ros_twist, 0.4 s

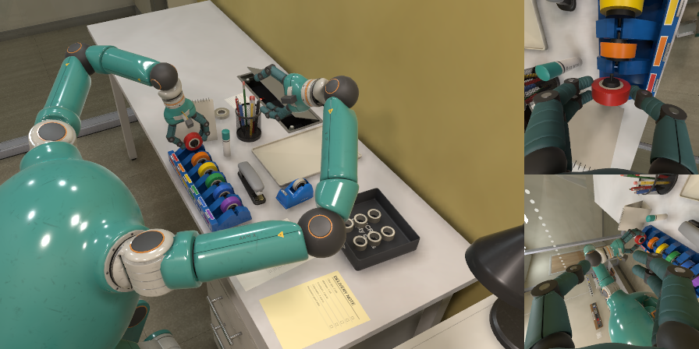R 546 -49 330, -11 91 -40, 2 -40 -92, 60, tips 0 -39 145, 12 38 147, -12 38 147. L 468 185 86, 22 -5 -97, -95 22 -23, 48, tips 0 32 145, 12 -33 146, -12 -33 147. Base. Camera -111 -808 985, 48 56 -68, 76 -65 0

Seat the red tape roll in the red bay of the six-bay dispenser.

right_twist: {linear: {x: 0.000, y: 0.000, z: 0.000}, angular: {x: 0.00, y: 0.00, z: 0.00}}
right_gripper: {position: 0.061}
right_thumb: {thumb_x: 0.000, thumb_y: 0.000, thumb_z: 0.000}
right_index: {index_x: 0.000, index_y: 0.000, index_z: 0.000}
right_middle: {middle_x: 0.000, middle_y: 0.000, middle_z: 0.000}
left_twist: {linear: {x: -0.002, y: 0.002, z: -0.043}, angular: {x: 0.00, y: 0.00, z: 0.06}}
left_gripper: {position: 0.033}
left_thumb: {thumb_x: 0.000, thumb_y: 0.000, thumb_z: 0.000}
left_index: {index_x: 0.000, index_y: 0.000, index_z: 0.000}
left_middle: {middle_x: 0.000, middle_y: 0.000, middle_z: 0.000}
cmd_vel: {linear: {x: 0.000, y: 0.000}, angular: {z: 0.000}}
